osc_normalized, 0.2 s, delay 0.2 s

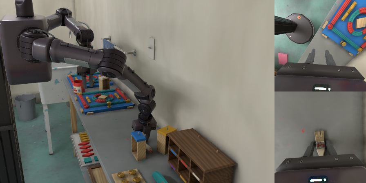R 529 -188 14, -1 26 -97, 100 0 0, 41. L 342 184 202, 0 -1 -100, 87 49 0, 34. Base. Camera 66 -1332 719, 33 88 -34, 93 -35 0

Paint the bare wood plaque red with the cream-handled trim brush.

[0.000, 0.000, 0.000, 0.000, 0.000, 0.000, 0.93, 0.000, 0.000, 0.000, 0.000, 0.000, 0.000, 0.38, 0.000, 0.000, 0.000]
